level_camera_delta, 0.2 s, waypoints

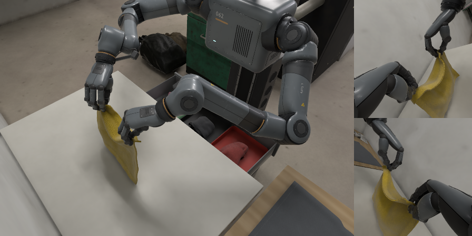R -245 598 600, -8 95 -30, -26 -31 -92, 1, tips 19 44 120, 25 62 125, 6 60 124, -13 56 121. L -132 589 468, -32 95 -3, 94 32 11, 0, tips 16 -48 119, 24 -55 123, 6 -55 124, -13 -52 121. Base. Camera 953, 0 74 67, 100 0 0

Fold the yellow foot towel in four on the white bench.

R486453481493499502499t500515493i499485495m500494497r500500500 L492453486499491507500t504487494i499512495m500506497r500499500 B500500500
